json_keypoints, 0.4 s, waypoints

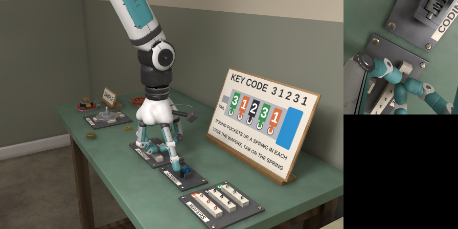R 615 -18 27, 0 0 -100, -84 54 0, 8, tips 0 -12 133, 112 -36 129, 7 9 133, -7 9 133, -113 -37 129. Base. Camera 173 -657 426, 57 74 -36, 80 -61 0
{"arm": {"points": [614.9, -17.7, 147.4, 626.6, -25.5, 27.4, 603.1, -10.6, 27.4], "thumb": [0.0, -11.8, 132.5], "index": [112.5, -36.4, 129.2], "middle": [7.5, 9.5, 132.6], "ring": [-7.2, 9.4, 132.8], "little": [-112.6, -37.0, 129.2]}, "base": [0.0, 0.0, 0.000]}

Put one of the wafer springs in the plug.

{"arm": {"points": [612.5, -22.1, 139.1, 624.1, -29.9, 19.1, 600.7, -15.1, 19.1], "thumb": [0.0, -12.0, 132.7], "index": [112.8, -36.6, 128.9], "middle": [7.0, 9.8, 132.8], "ring": [-7.3, 9.1, 133.1], "little": [-112.9, -37.0, 128.9]}, "base": [-0.1, 0.1, 0.000]}
